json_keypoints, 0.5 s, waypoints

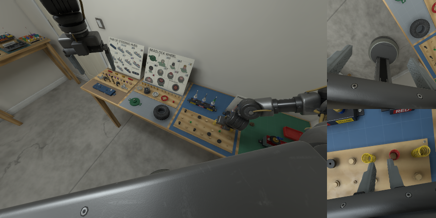R 380 -465 72, 36 -25 -90, -56 -83 0, 23. L 550 168 460, 0 0 -100, 0 -100 0, 110. Base. Camera 121 -15 722, 57 -11 -81, -20 -98 0
{"right": {"points": [336.8, -435.0, 179.8, 392.7, -446.7, 72.1, 368.3, -482.6, 72.1]}, "left": {"points": [550.0, 168.4, 579.5, 549.7, 103.4, 459.6, 549.7, 233.4, 459.5]}, "base": [0.0, 0.0, 0.000]}

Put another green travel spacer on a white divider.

{"right": {"points": [308.8, -435.6, 171.7, 364.4, -446.9, 63.7, 340.1, -482.8, 63.7]}, "left": {"points": [549.9, 168.4, 579.6, 549.7, 103.4, 459.6, 549.7, 233.4, 459.6]}, "base": [-0.1, 0.0, 0.001]}
